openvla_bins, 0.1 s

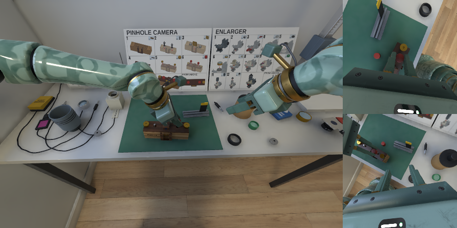R 193 -26 391, -35 24 91, 76 -49 42, 50. L 23 23 482, 47 50 73, 22 73 -64, 22. Base. Head 2 49. Camera 474, 0 -66 -76

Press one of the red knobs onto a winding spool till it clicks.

128 128 128 128 128 128 115 128 129 130 129 128 128 0 128 128 128 128 128
